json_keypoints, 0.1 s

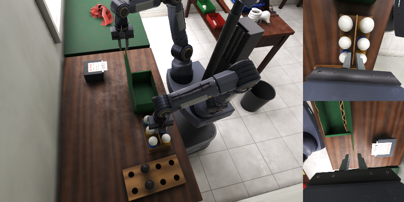R 434 -225 240, -1 0 -100, 99 -17 -1, 25. L 417 244 103, 0 0 -100, -99 16 0, 15. Camera 636 579 944, -25 -50 -83, -92 38 5
{"right": {"points": [434.4, -225.3, 360.2, 411.5, -221.3, 240.4, 455.9, -229.0, 240.1]}, "left": {"points": [417.0, 244.3, 223.4, 399.6, 246.8, 103.4, 434.1, 241.2, 103.4]}}

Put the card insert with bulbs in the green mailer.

{"right": {"points": [434.5, -225.2, 360.2, 411.7, -221.2, 240.4, 456.0, -228.9, 240.1]}, "left": {"points": [416.9, 244.4, 220.2, 399.5, 246.9, 100.2, 434.0, 241.3, 100.2]}}
